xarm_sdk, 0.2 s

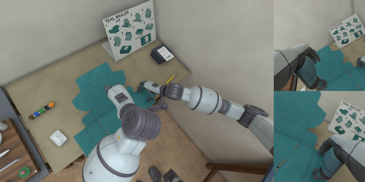R 633 -236 24, 4 17 -99, 100 -1 4, 64, tips 22 16 153, 30 99 155, 6 100 154. L 609 14 341, 10 -8 -99, -99 4 -10, 75, tips 22 -11 153, 30 -105 155, 6 -105 155. Base. Camera 456 173 950, 22 -37 -90, -62 -76 16
right.set_servo_cartesian([632.8, -236.0, 24.5, 177.8, -9.6, 89.9])
right.set_gripper_position(454)
right.move_thumb(21.6, 15.7, 152.9)
right.move_index(29.9, 98.9, 154.5)
right.move_middle(5.8, 100.4, 154.4)
left.set_servo_cartesian([609.1, 14.3, 341.3, -174.1, -4.2, -92.5])
left.set_gripper_position(532)
left.move_thumb(21.8, -10.5, 153.1)
left.move_index(30.0, -105.4, 154.9)
left.move_middle(6.0, -105.5, 154.7)
base.move(0.0, 0.0, 0.0)

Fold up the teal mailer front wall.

right.set_servo_cartesian([631.1, -235.6, 14.6, 178.6, -9.9, 89.8])
right.set_gripper_position(464)
right.move_thumb(21.6, 15.8, 153.9)
right.move_middle(5.6, 103.1, 155.8)
left.set_servo_cartesian([609.8, 14.6, 339.9, -174.2, -4.2, -92.5])
left.set_gripper_position(528)
left.move_thumb(21.8, -10.6, 153.1)
left.move_index(30.0, -105.2, 154.9)
left.move_middle(6.2, -105.9, 154.7)
base.move(0.0, -0.1, 0.0)
